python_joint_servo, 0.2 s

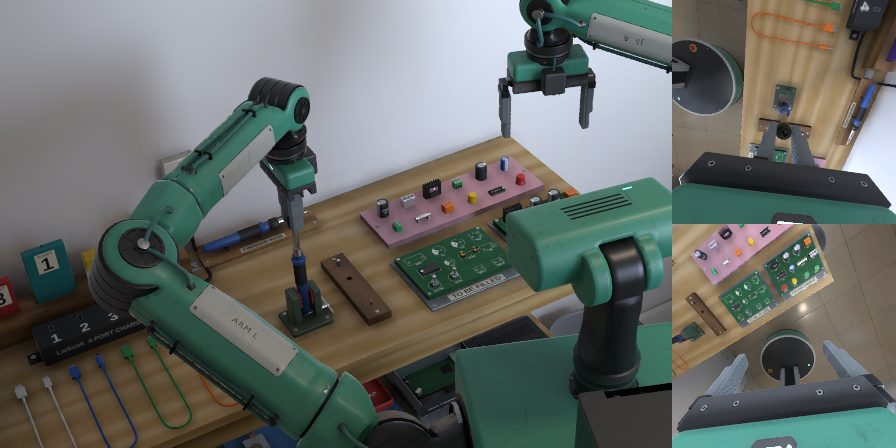R joints 135 18 -108 76 -49 98 -125, 575 -62 335, 0 0 -100, 0 -100 0, 110. L joints 139 49 -125 95 119 -93 147, 570 339 220, 0 0 -100, 94 35 0, 21. Torso joints 448. Base. Camera -838 337 1283, 79 -4 -61, -11 -99 -8
right.servo_j([2.355, 0.306, -1.880, 1.328, -0.847, 1.719, -2.183])
right.gripper.move(0.110)
left.servo_j([2.421, 0.860, -2.186, 1.654, 2.085, -1.617, 2.568])
left.gripper.move(0.021)
torso.move(0.448)
base.move(0.000, 0.000, 0.000)

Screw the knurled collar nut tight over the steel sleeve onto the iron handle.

right.servo_j([2.354, 0.305, -1.880, 1.327, -0.847, 1.719, -2.183])
left.servo_j([2.417, 0.865, -2.187, 1.662, 2.080, -1.610, 2.571])
left.gripper.move(0.016)
